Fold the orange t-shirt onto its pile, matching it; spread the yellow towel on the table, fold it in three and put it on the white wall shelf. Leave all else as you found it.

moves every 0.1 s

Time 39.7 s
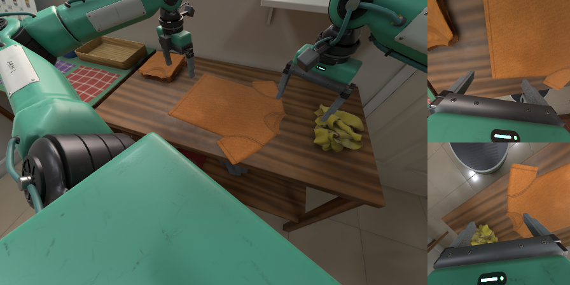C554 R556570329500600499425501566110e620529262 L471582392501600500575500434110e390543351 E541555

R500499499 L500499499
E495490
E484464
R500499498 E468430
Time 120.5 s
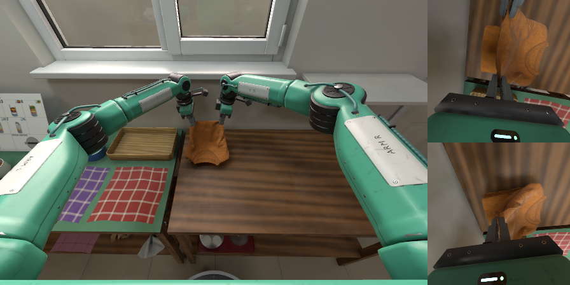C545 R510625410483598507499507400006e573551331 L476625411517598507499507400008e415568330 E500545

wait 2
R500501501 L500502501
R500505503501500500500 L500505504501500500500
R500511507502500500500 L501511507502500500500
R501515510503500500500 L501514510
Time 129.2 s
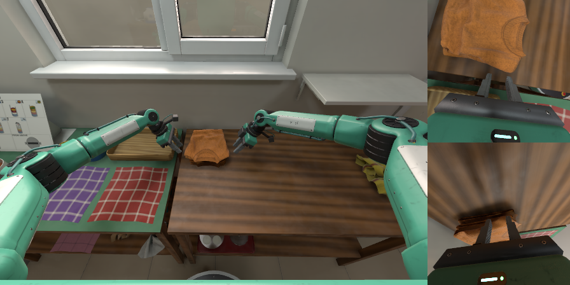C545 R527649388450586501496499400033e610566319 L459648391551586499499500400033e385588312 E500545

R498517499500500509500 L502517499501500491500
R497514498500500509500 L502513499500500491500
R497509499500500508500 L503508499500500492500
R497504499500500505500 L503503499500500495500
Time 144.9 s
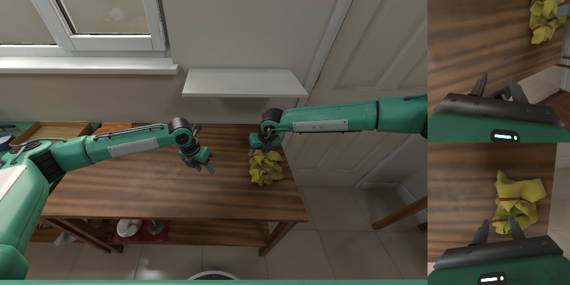C545 R550639372497598518599501512045e621543313 L494634348535594498585468458048e388581316 E500545

R499511524503486497500 L535514507497490493500
R499511525502486497497 L535514506497491493500e524516507
R499511526502486497500 L536515506496492493500e525517506
R500511525503487498500 L537516507496493492497e527519505
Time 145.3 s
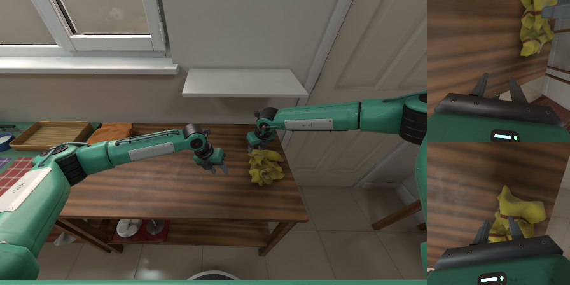C545 R550644383497598519595496532042e616547317 L509641351544590498585457471045e398588319 E500545

R499510524503487498500 L538517507496493492500e529520504
R499509522502487497500 L537516506496492493500
R499507519502486497500 L536515506496492493500
R499505515503486497496 L533514506496492493497
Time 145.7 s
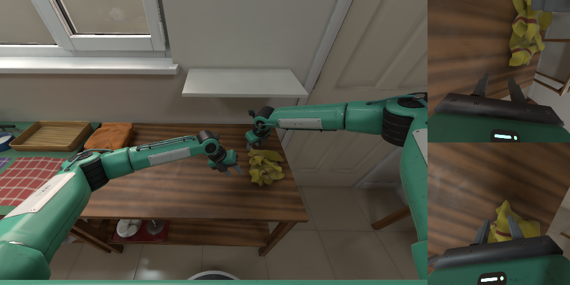C545 R550648392497598522586492550039e611551320 L525648354553585497583447483042e409596320 E500545

R499503511503486497500 L529513505496492493500
R499501507502488498500 L524509504496492493500
R500500503501492499500 L517506503496492492500
L512503502496493493500
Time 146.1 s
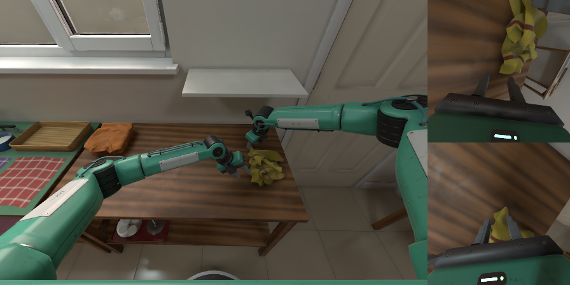C545 R550649395496597523578489562038e609553321 L534652356562578499578438496042e416603318 E500545

L505501500497496495500
L501499499499498498497
L499499499500499500497
L499499499501500500497
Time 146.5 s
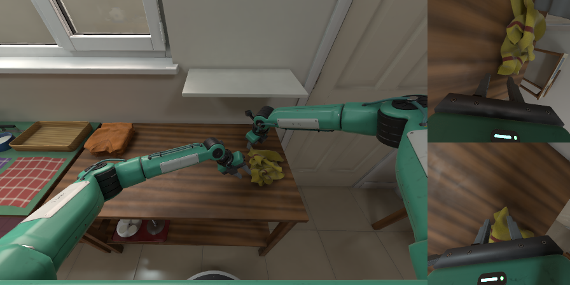C545 R550649395496597523578489562038e609553321 L535652356564577499577436499039e417605317 E500545

hold
hold
R499499499
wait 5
L499500499
hold
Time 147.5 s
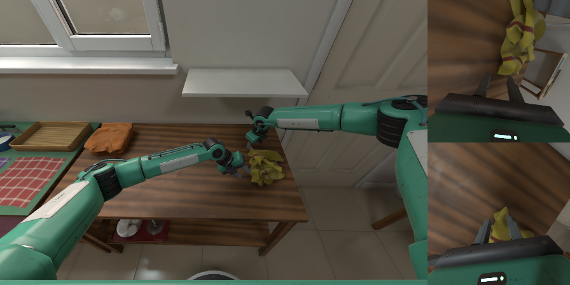C545 R550649395496597523578489562038e609553321 L535653356564577499577436499039e417605317 E500545

hold
hold
R498500499499507500500 L500500499
R496502499497514501500e489503506 L501502499
R494505500496518502500e485503508 L502505498
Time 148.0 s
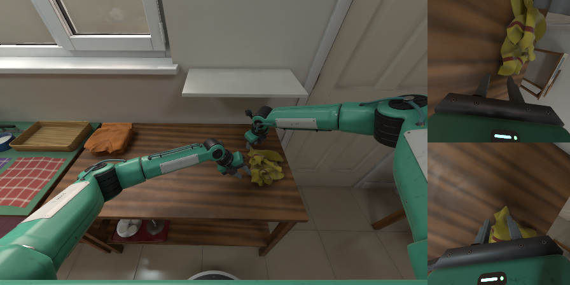C545 R549650395497598522584490554038e607553322 L535653356564577499577436499039e417606317 E500545

R492506501496518503500 L503507498500500500497
R490508500495518503500 L504508498
R490509500495518502503 L504508498
R491509500496518502500 L505509497e507502500
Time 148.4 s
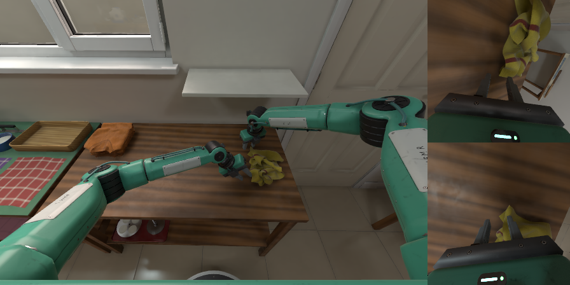C545 R546653395499599515595497531041e602556324 L537657356564577499577436499036e419608316 E500545

R492510500496517502500 L505509498
R494510499497512501500 L505506498
R495511499498508501500 L505504498500500500497
R496512498499506500500 L506502499500500500497
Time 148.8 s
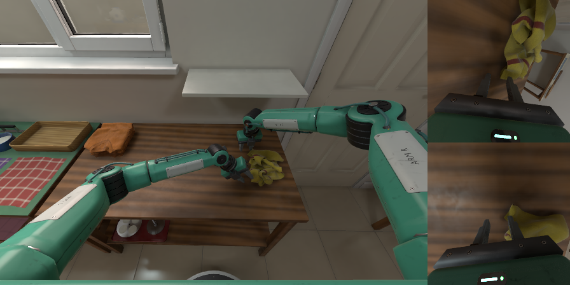C545 R543658395499599511599500513041e597560326 L539660355564577499577436499035e421608316 E500545

R497513498499506500500 L507500499
R498511499499505500500 L508499498
R499508499499505500500 L508499499
R500505499499503500500 L509500499
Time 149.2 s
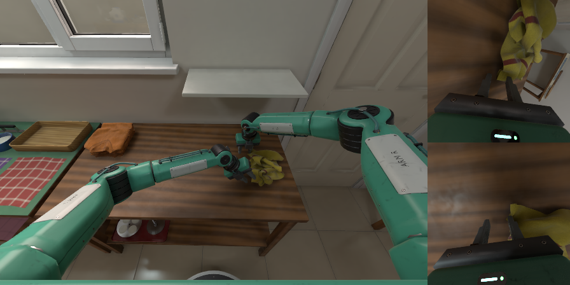C545 R542663395500600509600500504041e594564327 L542661355564577499577436499033e424609316 E500545

R502502499 L510499499
R504501499 L510499498
R504500499 L509499499
R502502499 L508499499
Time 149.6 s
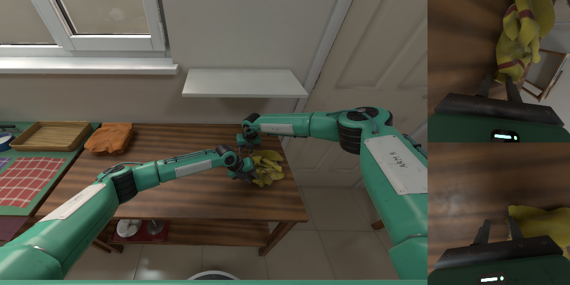C545 R543664395500600509600500504041e595564326 L547661355564577499577436499033e428609317 E500545

R501504499 L507499499
R500504499 L504499499
R500503499 L503499499
hold
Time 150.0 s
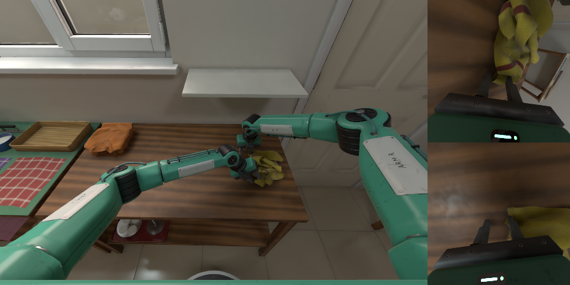C545 R544666396500600509600500504040e595565327 L549661355564577499577436499033e431609317 E500545

hold
hold
R498502499 L497500500500500506503
R496502499 L495501499500500512500
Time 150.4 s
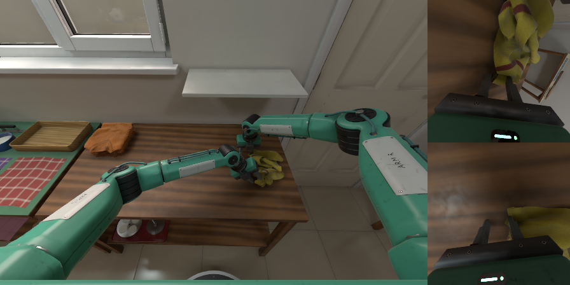C545 R544666396500600509600499504041e594565327 L549661355562579499579438499036e432608318 E500545

R494502499 L495501500501500514500
R494502498 L494502500501500514500
R493502498 L494501499500500515500e517482511
R493502498 L494501499500500515503e519482510
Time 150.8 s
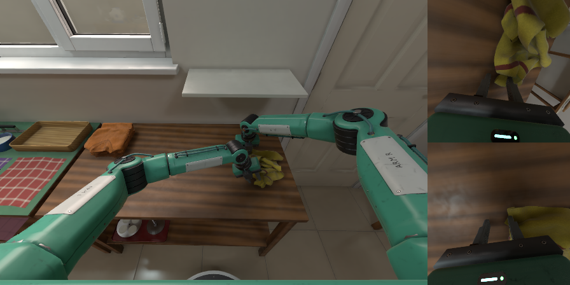C545 R542666396501600509600499504041e593566327 L547662355547588500588453499036e437602322 E500545

R493502499 L495502500500500514500e520484508
R493502499 L494503499500500513500e519488505
R493502498 L494504499500500513500
R493502498 L494503500501500513500
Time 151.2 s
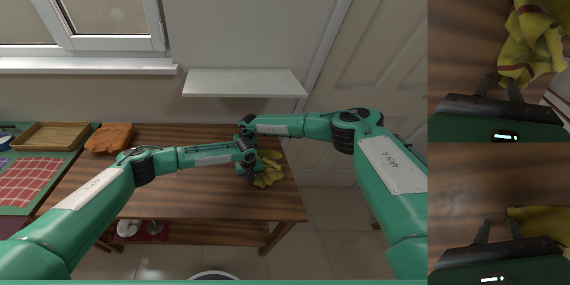C545 R540666396501600509600499504041e591566328 L545663355528596500596472499039e445596324 E500545

R493502498 L495504499501500514500
R493502498 L495503499500501514503
R493502498 L494503499500500513500
R493502499 L493503500500500512500
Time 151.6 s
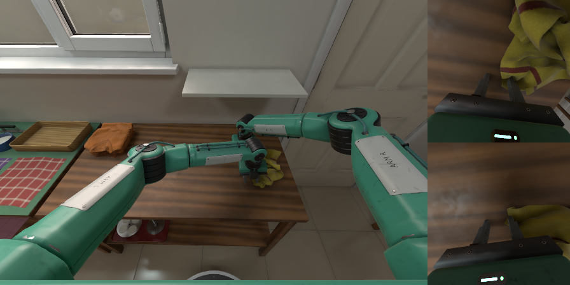C545 R538666396501600509600499504041e590566328 L543665355507600500600493499041e454592325 E500545

R493502499500500501500 L492502499500500508500
R493502499 L491501499
R493502499 L490502499
R493502499 L490502499
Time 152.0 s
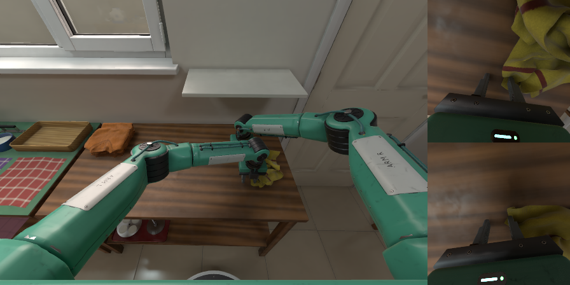C545 R536666396500600509600499504041e588566329 L540665355500600500600500499042e455591325 E500545

R493502498 L491502499
R493502498 L491502499
R493502498 L490502499
R493502499 L491502499
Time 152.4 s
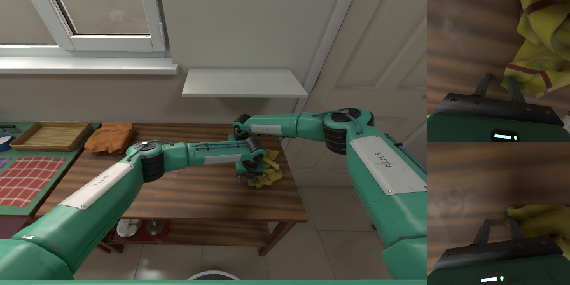C545 R534666396500600509600499503041e587566329 L537665355500600500600500499042e451592326 E500545

L493502499
hold
L498502499
hold
hold
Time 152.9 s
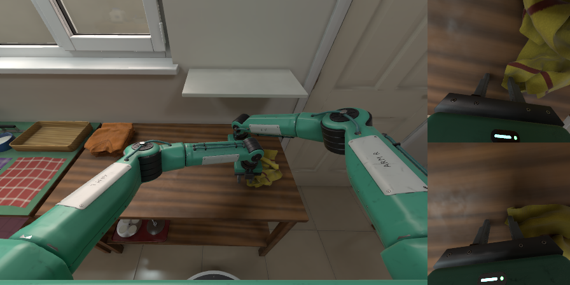C545 R533666396500600509600499503041e586567329 L535665355500600500600500499042e450592326 E500545

R498497498 L499499499
R498493498 L500495499
R498489499 L501493499
R498487499 L502491498
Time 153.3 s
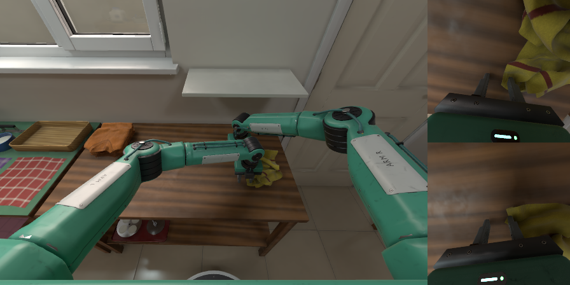C545 R533664396500600509600500504041e587565328 L536664355500600500600500499042e450591326 E500545

R496491498 L505494496500500498500e502496501
R493496497 L507497496500500496500
R492499497 L508499497500500495500
R492500498 L507500497500500495500
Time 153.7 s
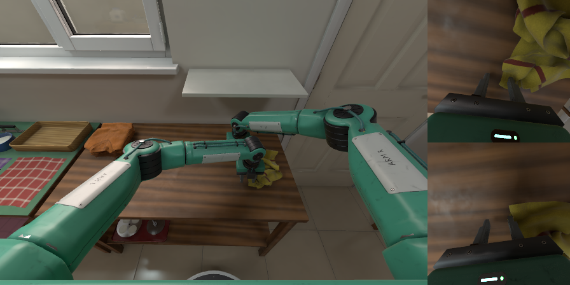C545 R530662395500600509600500504041e586564329 L538662354504600500600496499042e450590326 E500545

R495502498 L504502498
R498505498 L502504498
R500506499 L501504499
R500507499 L500504499
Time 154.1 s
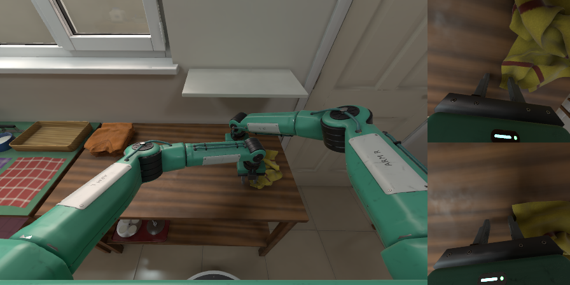C545 R529664395500600509600500504041e585565329 L540664353507600500600493498042e450592325 E500545

R500507499 L499504499
R499506499 L499504499500500500496
R497503499 L499503499
R494501499 L500503499500500499494
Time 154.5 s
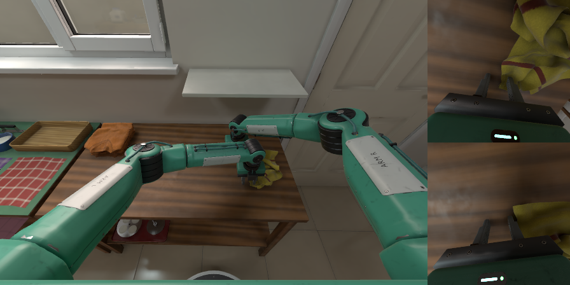C545 R529666395500600509600500503041e584567329 L540665354506600500600494499038e451593325 E500545

R492501500
R492501500 L502503499500500499494
R492501499
R493501499 L502503499500500499495
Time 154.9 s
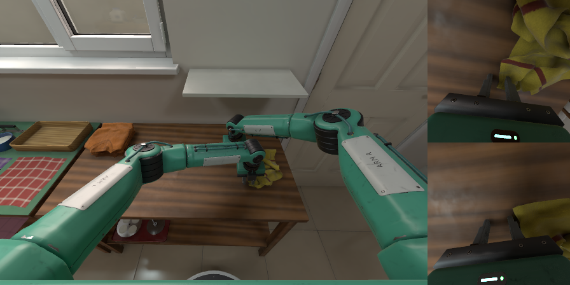C545 R527666396500600509600500504041e582568330 L540665354506600500600494499029e451593325 E500545

R492501500
R492501500 L501503499500501499494
R492501499
R492501499 L499503498500500499496
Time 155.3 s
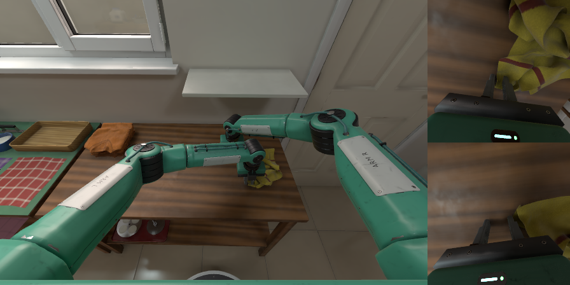C545 R523666396500600509600499504041e579568330 L540665354507600500600493498018e451593325 E500545

R492501499
R492501499 L498503499500500500493
R491501499 L499503499500500501493
R491501499 L498504499500500501495
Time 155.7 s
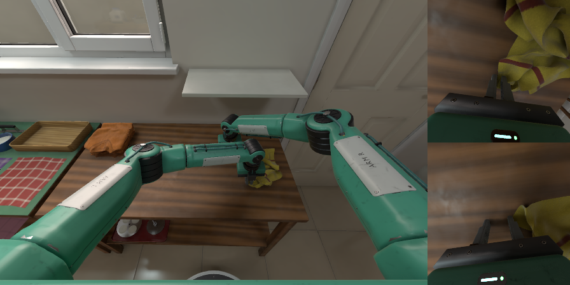C545 R520666396500600509600499503041e577569331 L540665354507600500600493498010e451593325 E500545

R491501499 L498504499500500500495
R493501499
R495501499
hold
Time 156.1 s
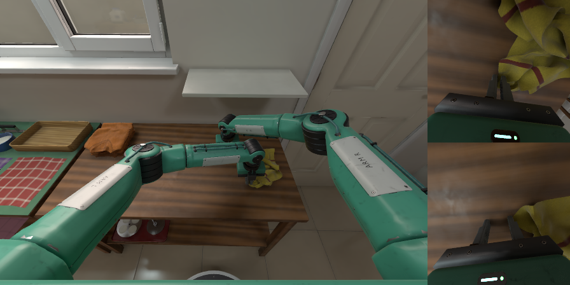C545 R518666397500600509600499503041e575569331 L541665354508600501600492498008e451593325 E500545

hold
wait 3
R499497498499500499500
R499494498498500498500
R500491499498500497500
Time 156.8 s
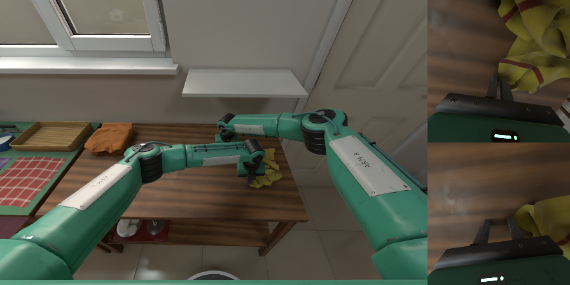C545 R518665396502600507600498504041e574568331 L541665354508600500600492498008e450593325 E500545

R502490499498500497500
R505493499
R509497499499500499500
R514500499
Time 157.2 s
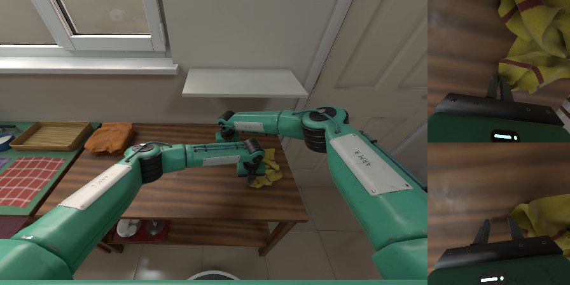C545 R519663396504600505600495504041e574567331 L541665354508600500600492498008e451593325 E500545

R517500499
R515500499e507498500
R512500499
hold
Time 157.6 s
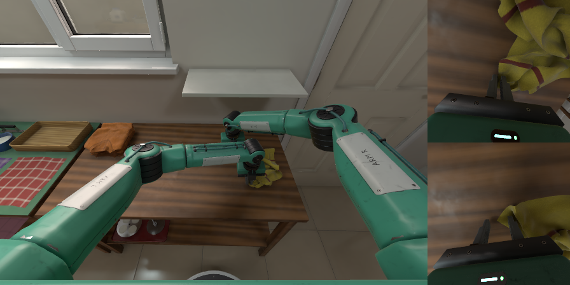C545 R526663396505600505600495504041e578565331 L540665354508600500600492498008e450593325 E500545

hold
R500499499
hold
hold
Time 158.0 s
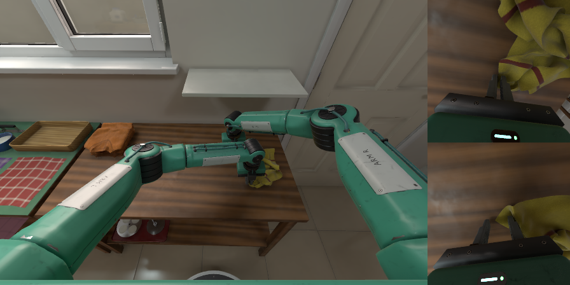C545 R527663396505600505600495504041e579565331 L540665354508600500600492498008e450593325 E500545

R500501499 L496504498
R500504499 L494504497
R500505499 L490504496
R500505500 L487504494
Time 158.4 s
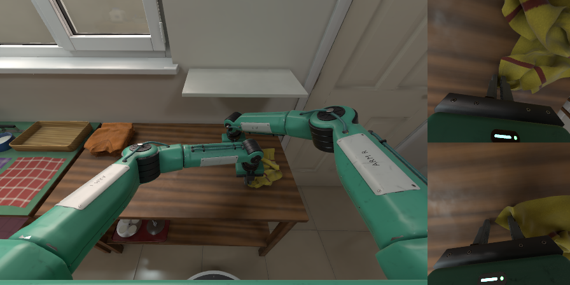C545 R527665396505600505600495504041e579566330 L538665353508600501600492498008e448593325 E500545

R500504500 L484504493
R500504499500500500495 L482504493499500501500
R500502499 L481504493
R500502499500500500492 L481504493e486500501
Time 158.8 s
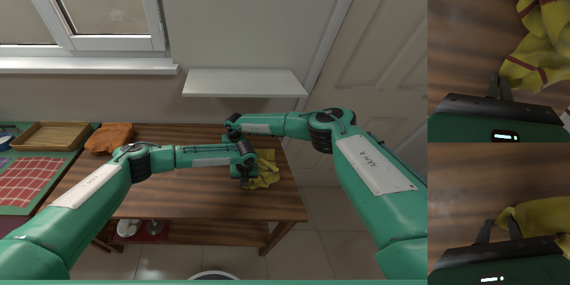C545 R527666396504600505600496504032e578567331 L532665351508600500600492498008e442594326 E500545

L481504493
R501501499500500499495 L482504493
L483504493
R501501499501500499493 L486504494
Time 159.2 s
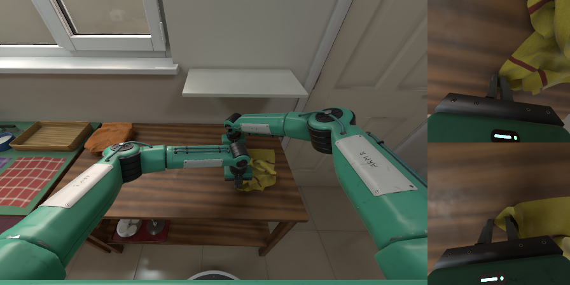C545 R527666396505600505600495504021e578567331 L526665349508600500600492498008e435593326 E500545

L489504496
R502501499500500500496 L492503497
L495500497
R501501499500500499496 L497497498500500501513
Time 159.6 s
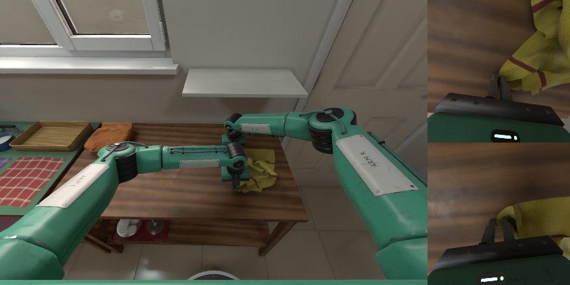C545 R527666396504600505600495504017e579567330 L524664348508600500600492498006e432593326 E500545

L498495499
R499502499500500500493 L499492499500500501525
R499502499500500500493 L500492499
L501496500
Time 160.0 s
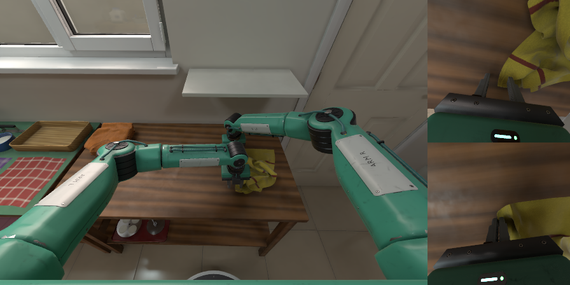C545 R527666396505600505600494504004e578567331 L523662348507600500600493498040e432592326 E500545

L502499500
L504499500500500500504
L506499500
L507499500
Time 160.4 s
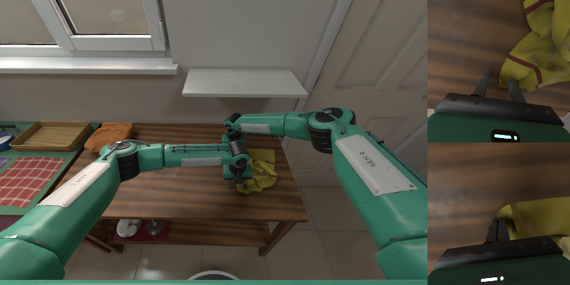C545 R527666396505600505600494504004e578567330 L525662348506600500600494498044e434592327 E500545

L506499499
L505499499
hold
L500500500500500500503
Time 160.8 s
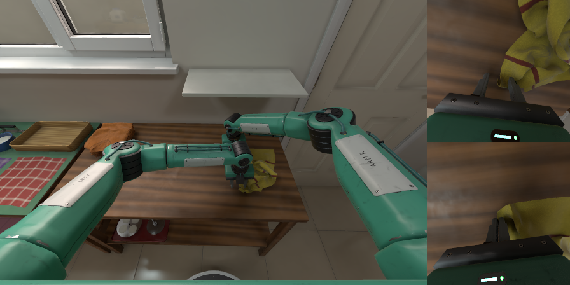C545 R527666396505600505600494504004e578567330 L527662348507600500600493498045e436592327 E500545

L499500500500500500503
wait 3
L499501499
L499503498
L500506498
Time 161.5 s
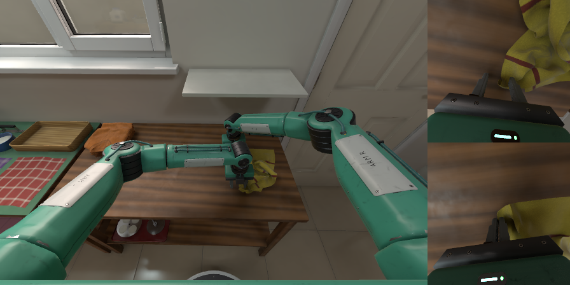C545 R527666396505600505600494504004e578567330 L527663348506600500600494498047e436592326 E500545

L500507499
L500507499
L500505498
L499503498
